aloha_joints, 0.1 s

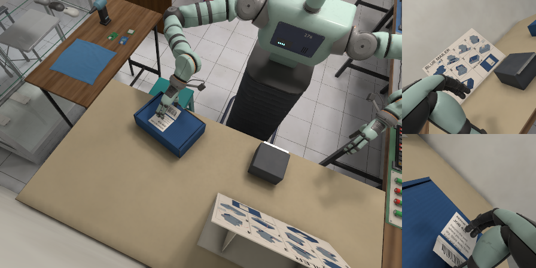R joints 51 72 -34 107 70 -92 88, 579 -355 95, 11 -6 -99, 94 -31 12, 61, tips 13 -3 103, 18 71 106, 4 71 105. L joints 47 114 -41 131 89 -27 48, 460 298 171, 20 -23 -95, -93 25 -26, 75, tips 13 5 105, 18 -83 105, 3 -83 105. Torso joints 206. Base. Camera 1036 -100 905, -46 -11 -88, -39 92 9
[0.821, 1.997, -0.712, 2.288, 1.545, -0.464, 0.844, 0.93, 0.013, 0.005, 0.105, 0.018, -0.083, 0.105, 0.003, -0.083, 0.105, 0.892, 1.257, -0.587, 1.868, 1.228, -1.599, 1.537, 0.76, 0.013, -0.003, 0.103, 0.018, 0.071, 0.106, 0.004, 0.071, 0.105, 0.206, 0.000, 0.000, 0.000]

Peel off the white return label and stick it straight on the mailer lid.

[0.821, 1.998, -0.713, 2.289, 1.546, -0.462, 0.842, 0.92, 0.013, 0.005, 0.104, 0.018, -0.083, 0.105, 0.004, -0.082, 0.105, 0.973, 1.223, -0.616, 1.747, 1.414, -1.685, 1.468, 0.69, 0.013, 0.004, 0.104, 0.018, 0.071, 0.106, 0.004, 0.071, 0.105, 0.206, 0.000, 0.000, 0.000]
